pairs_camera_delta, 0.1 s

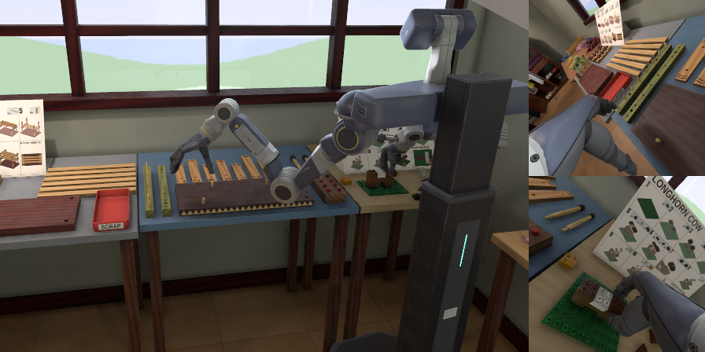R 469 -16 1948, -3 92 40, -21 -40 89, 25, tips 15 27 124, 23 67 125, 6 68 124, -10 43 56, -22 42 51. L -230 -22 1656, -3 92 39, 99 8 -11, 96, tips 15 12 123, 21 -106 124, 4 -106 125, -13 -107 122, -28 -104 102. Base. Camera 804, 3 -92 -39

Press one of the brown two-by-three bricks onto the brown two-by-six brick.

R: position x=+0 y=+1 z=+0 rotation rx=-0.1 ry=+0.2 rz=-0.1 grip=-13 thumb thumb_x=+0 thumb_y=+4 thumb_z=-1 index index_x=+0 index_y=-2 index_z=+0 middle middle_x=+0 middle_y=-2 middle_z=+0 ring ring_x=+0 ring_y=+0 ring_z=+0 little little_x=+0 little_y=+0 little_z=+0 | L: position x=+0 y=+0 z=+0 | base forward=+0 left=+0 turn_left=+0.0
